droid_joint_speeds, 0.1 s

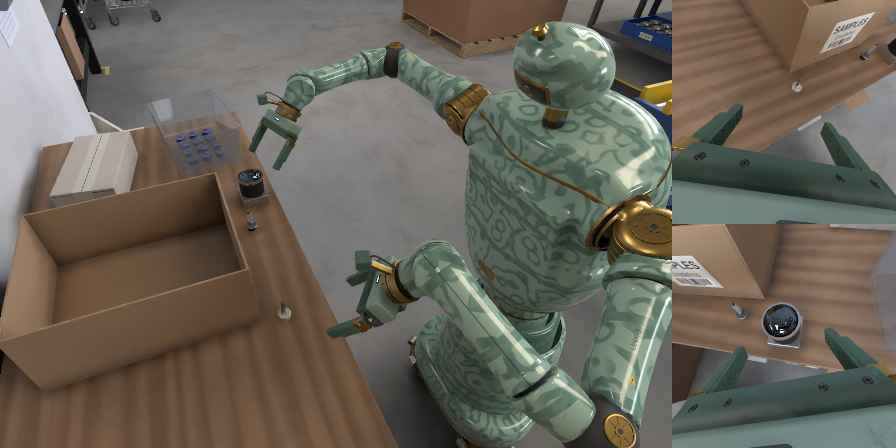R joints -13 94 23 97 -90 52 -30, 564 -495 120, 62 22 -75, 33 -94 0, 108. L joints 82 39 -62 119 -149 87 9, 563 68 146, 53 -45 -72, -64 -77 0, 110. Torso joints 210. Camera 752 497 779, -27 -68 -68, -93 38 0

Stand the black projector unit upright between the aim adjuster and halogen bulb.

[-0.42, 0.39, -0.06, -0.10, 0.52, -0.62, 0.10, 0.02, -0.01, 0.01, 0.00, -0.01, 0.01, -0.01, -0.01, 0.00, 0.000]
